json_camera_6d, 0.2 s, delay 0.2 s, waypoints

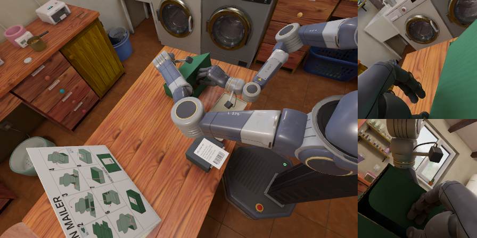R 102 -188 807, -57 -7 82, -58 -67 -46, 10, tips 15 35 124, 24 59 126, 7 60 126, -10 40 66, -21 39 59. L -33 -260 893, 9 33 94, 7 94 -34, 20, tips 15 -29 125, 23 -63 125, 7 -64 125, -10 -40 66, -22 -39 60. Base. Camera 1550, -10 -49 -87
{"right": {"position": [0.102, -0.188, 0.807], "rotation": [-0.583, 0.735, -0.346, -0.575, -0.674, -0.463], "gripper": 0.010, "thumb": [0.015, 0.035, 0.124], "index": [0.024, 0.059, 0.126], "middle": [0.007, 0.060, 0.126], "ring": [-0.010, 0.040, 0.066], "little": [-0.021, 0.039, 0.059]}, "left": {"position": [-0.033, -0.260, 0.893], "rotation": [0.993, -0.102, -0.062, 0.075, 0.938, -0.338], "gripper": 0.020, "thumb": [0.015, -0.029, 0.125], "index": [0.023, -0.063, 0.125], "middle": [0.007, -0.064, 0.125], "ring": [-0.010, -0.040, 0.066], "little": [-0.022, -0.039, 0.060]}, "base": [0.000, 0.000, 0.000]}

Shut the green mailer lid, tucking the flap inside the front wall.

{"right": {"position": [0.102, -0.188, 0.813], "rotation": [-0.594, 0.729, -0.341, -0.572, -0.680, -0.459], "gripper": 0.010, "thumb": [0.015, 0.035, 0.125], "index": [0.025, 0.062, 0.127], "middle": [0.007, 0.059, 0.126], "ring": [-0.010, 0.040, 0.066], "little": [-0.022, 0.039, 0.059]}, "left": {"position": [-0.018, -0.260, 0.875], "rotation": [0.993, -0.099, -0.064, 0.072, 0.939, -0.336], "gripper": 0.023, "thumb": [0.016, -0.027, 0.125], "index": [0.023, -0.064, 0.125], "middle": [0.007, -0.064, 0.125], "ring": [-0.010, -0.040, 0.065], "little": [-0.021, -0.039, 0.060]}, "base": [-0.001, 0.000, 0.000]}
